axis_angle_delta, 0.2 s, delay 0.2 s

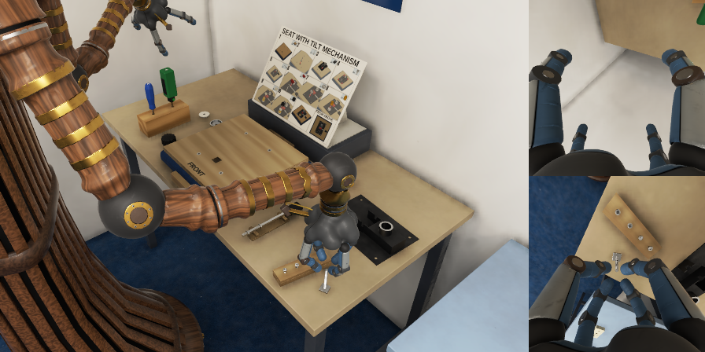R 628 -287 905, 0 0 -100, 98 19 0, 30, tips 0 -27 177, 23 0 177, 0 23 177, -23 0 177. L 361 773 1151, 35 65 -67, -17 -66 -73, 195, tips 0 110 179, 110 0 179, 0 -110 179, -110 0 179. Base. Camera 306 -968 1772, 19 76 -62, 97 -25 -2

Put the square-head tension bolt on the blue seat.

right position: 0.0 0.0 -0.4; gripper: 3.5; thumb: 0.0 -0.1 0.2; index: 0.5 0.0 0.2; middle: 0.0 0.5 0.2; ring: -0.5 0.0 0.2
left position: 0.0 0.0 0.0
